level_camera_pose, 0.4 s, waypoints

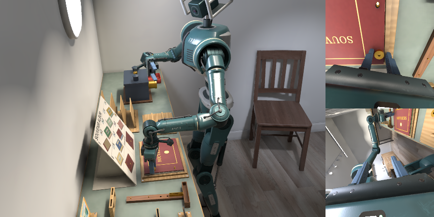R -74 628 1678, 28 16 -95, -3 99 16, 60. L -86 875 1129, 0 100 0, -14 0 -99, 32. Base. Camera 909, -2 45 89, 100 5 0
R482657669528516405497599516060 L479719532500600500486500401032 B500500500

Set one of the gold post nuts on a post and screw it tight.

L479719532500600500454500411000
